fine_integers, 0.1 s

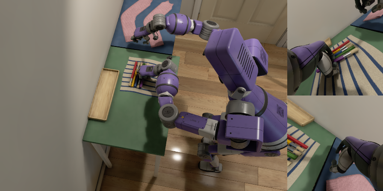R 636 -357 57, 0 0 -100, 100 0 0, 16, tips 17 25 106, 17 68 108, 7 44 74, -10 41 66. L 576 -162 7, 21 0 -98, -98 0 -21, 3, tips 17 -34 106, 18 -58 108, 7 -45 65, -10 -42 58. Base. Camera 385 613 1402, 11 -42 -90, -98 -21 -2
63606,-35710,5687,-22250,-22157,64,1561,1726,2540,10634,1746,6834,10783,656,4368,7367,-1004,4052,6557,57604,-16205,727,-21125,21063,-2159,282,1729,-3367,10631,1840,-5820,10751,675,-4478,6487,-986,-4186,5773,0,0,0

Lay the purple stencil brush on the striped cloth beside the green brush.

63609,-35707,5689,-22251,-22158,64,1589,1698,2554,10678,1746,6776,10776,657,4369,7378,-1003,4075,6567,57598,-16209,1126,-21122,21065,-2157,416,1731,-3215,10633,1845,-5921,10752,676,-4487,6488,-982,-4110,5838,-6,20,0
